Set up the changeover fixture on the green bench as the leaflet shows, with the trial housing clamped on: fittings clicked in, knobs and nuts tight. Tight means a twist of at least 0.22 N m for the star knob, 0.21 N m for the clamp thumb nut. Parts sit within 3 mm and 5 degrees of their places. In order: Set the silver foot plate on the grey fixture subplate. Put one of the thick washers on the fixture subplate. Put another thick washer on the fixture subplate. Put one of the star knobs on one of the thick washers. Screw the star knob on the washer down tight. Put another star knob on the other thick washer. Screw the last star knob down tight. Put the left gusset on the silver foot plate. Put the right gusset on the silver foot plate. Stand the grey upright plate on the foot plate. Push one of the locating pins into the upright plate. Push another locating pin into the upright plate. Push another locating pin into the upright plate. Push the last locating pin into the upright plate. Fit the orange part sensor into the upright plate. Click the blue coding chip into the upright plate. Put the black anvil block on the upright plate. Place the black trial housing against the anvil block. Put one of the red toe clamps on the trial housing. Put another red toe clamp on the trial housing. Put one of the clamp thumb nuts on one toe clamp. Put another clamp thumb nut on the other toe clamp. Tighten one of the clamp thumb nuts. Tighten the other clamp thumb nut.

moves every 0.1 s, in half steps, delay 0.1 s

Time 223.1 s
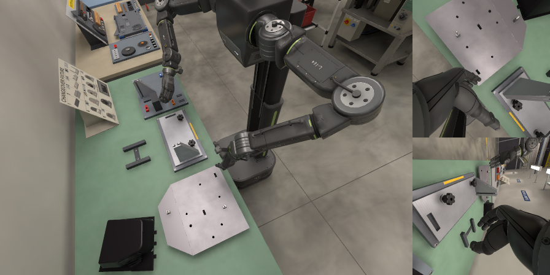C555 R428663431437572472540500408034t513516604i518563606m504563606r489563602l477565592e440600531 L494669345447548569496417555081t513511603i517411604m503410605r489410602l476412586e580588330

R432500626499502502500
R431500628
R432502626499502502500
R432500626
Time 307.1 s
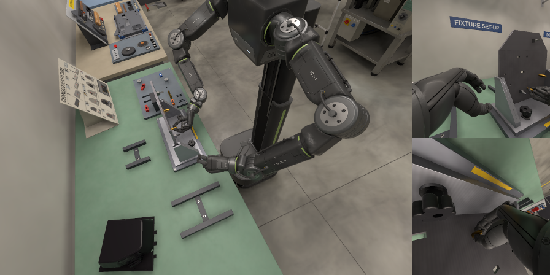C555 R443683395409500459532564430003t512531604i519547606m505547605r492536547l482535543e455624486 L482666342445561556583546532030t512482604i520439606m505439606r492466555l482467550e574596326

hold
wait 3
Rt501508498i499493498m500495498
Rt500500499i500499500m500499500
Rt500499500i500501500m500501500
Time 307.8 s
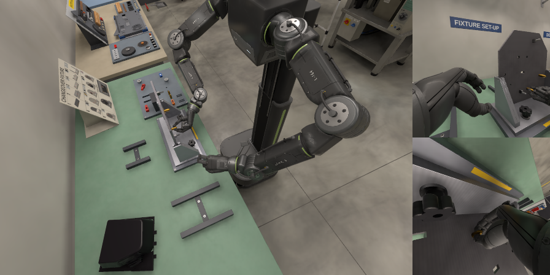C555 R443683395409500459532564430004t512531604i520548606m505547606r492536547l482535543e455624486 L482666342444561556583546532030t512482604i520439606m505439606r492466555l482467550e574596326

Rt500498500i499502500m500502500
Rt500498500i499502499m500502499
Rt500497500i499502499m500503499
Rt500494500i500507499m500508499r500498502l500499503
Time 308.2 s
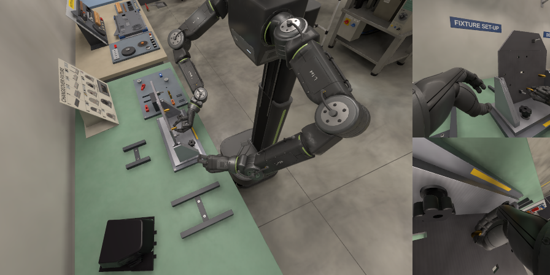C555 R443683396409500459532564430009t512528604i519551606m505550606r492536547l482535543e455624486 L483666342444561556583546532030t512482604i520439606m505439606r492466555l482467550e574596326

Rt500496501i500506500r500499503
Rt500497501i501504500m500504500r500498506l500498505
Ri501500500
R513500506t501498500i501500500r500500503l500500502
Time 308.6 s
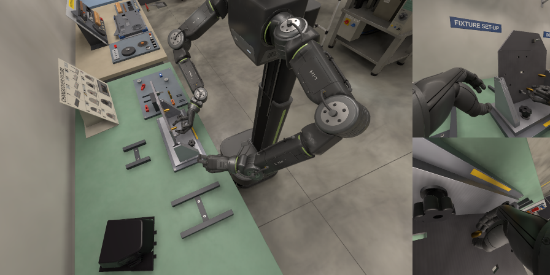C555 R443683396409500459532564430020t512524605i520556605m505556605r492534552l482533547e455624486 L483666342444561556583546532030t512482604i520439606m505439606r492466555l482467550e574596326

R531500515r500500502l501500501e500502500
R552498530500502497500l501500501
R568492546497506493500r500500502
R559484559493512485500r500500501l500500501
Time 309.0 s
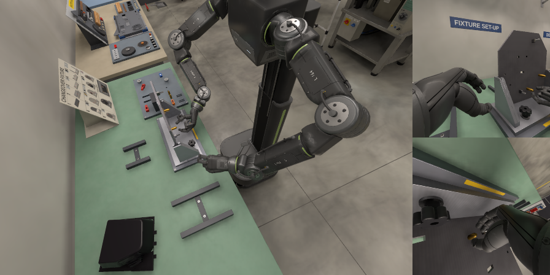C555 R449683398409501459532564430022t513522604i520556605m505556605r492534554l482533549e455625486 L482666342444561556583546531030t512482604i520439606m505439606r492466555l482467550e574596326

R530474568489518477500l500500501
R501468572486524471500e488488565
R482464573485528465500e486478571
R476464576485528465500e487474574
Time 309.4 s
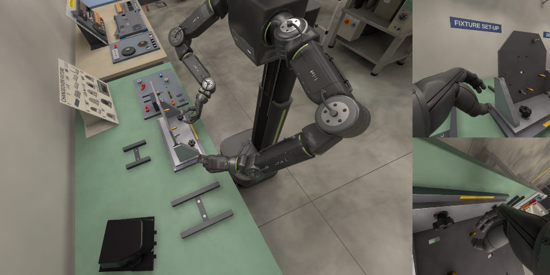C555 R454679409406512468533555423022t513522604i520556605m505556605r492534555l482533550e454626495 L483666342444561556583546531030t512482604i520439606m505439606r492466555l482467550e574596326

R474464575485530465500e490474579
R475466573485528465500e495474580
R475468570484530464500e497472576
R476474569484530464500
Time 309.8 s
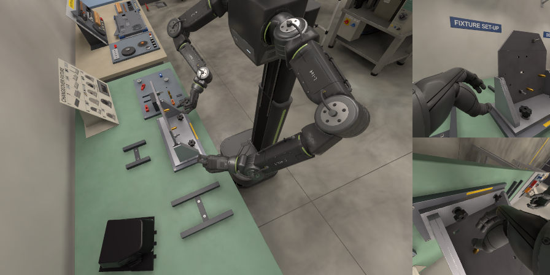C555 R449674422406530482530542414022t513522604i520556605m505556605r492534555l482533550e452621508 L482666342444561556583546532030t512482604i520439606m505439606r492466555l482467550e574596326

R473480566485530465500
R473486562485528465500
R471492558485528465500
R471498555484528464500
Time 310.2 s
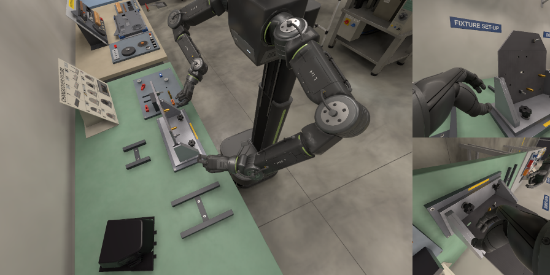C555 R445672433412548494522529407022t513522604i520556605m505556605r492534555l482533550e453617520 L482666342444561556583546531030t512482604i520439606m505439606r492466555l482467550e574596326

R472500554484530464500
R472502554484528464500
R472502554487528464500
R469502554487528464500e514468546
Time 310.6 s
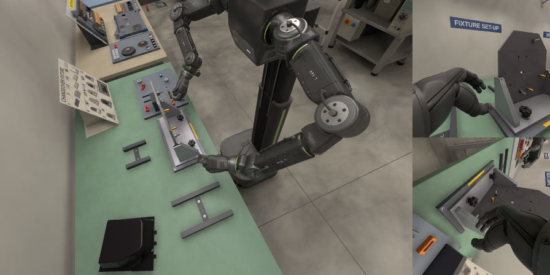C555 R440673442424565503511517402022t513522604i520556605m505556605r492534555l482533550e455613530 L482666342444561556583546532030t512482604i520439606m505439606r492466555l482467550e574596326

R469502554487528464500
R469502554484530464500
R472504554484530464500
R471504555484530464500
